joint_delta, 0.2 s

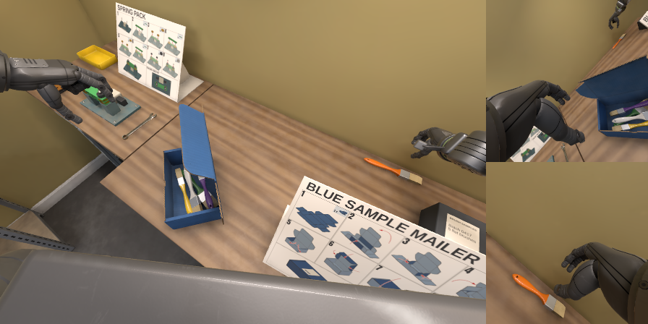R joints 102 84 -125 107 32 -43 80, 514 -463 159, 20 -5 -98, 90 -39 20, 32, tips 12 17 105, 20 62 105, 5 61 105, -8 33 56, -18 33 50. L joints 122 101 -101 125 108 -64 -14, 392 333 354, 13 -11 -98, -76 63 -18, 60, tips 12 -3 105, 20 -75 106, 5 -76 106, -8 -34 55, -18 -33 50. Torso joints 849. Base. Head 6 57. Camera 121 7 625, 54 5 -84, 10 -99 0

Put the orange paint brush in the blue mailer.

R382443512426380561643499t500500500r500500500l500500499 L498500502500501500500499t500499500i500500500m500500500r500500500l500500499 B500500500
